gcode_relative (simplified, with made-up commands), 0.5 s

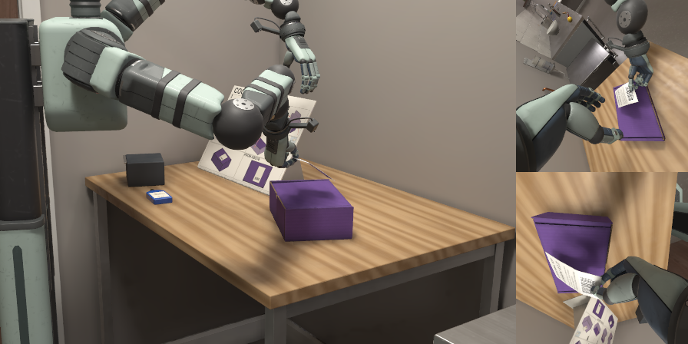R 517 -7 941, 66 67 -33, -45 1 -89, 0, tips 13 34 104, 15 43 104, 5 38 53, -8 36 47. L 541 87 1102, -12 15 -98, -45 88 18, 56, tips 13 -6 105, 17 -75 105, 4 -75 105, -10 -75 102. Base. Camera 104 -1508 1307, 21 95 -25, 98 -21 1

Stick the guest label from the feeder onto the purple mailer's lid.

T1 G91 G1 X6.7 Y14.7 Z-11.1 A0.9 B2.3 C2.5 S0.0
T2 G91 G1 X38.9 Y-1.3 Z-90.8 A-5.8 B-5.7 C-16.6 S34.2
T2 M100 (thumb) 0.0 -7.9 -0.5
T2 M100 (index) -0.1 10.8 0.2
T2 M100 (middle) 0.1 6.9 0.1
T2 M100 (ring) 0.0 6.5 0.0
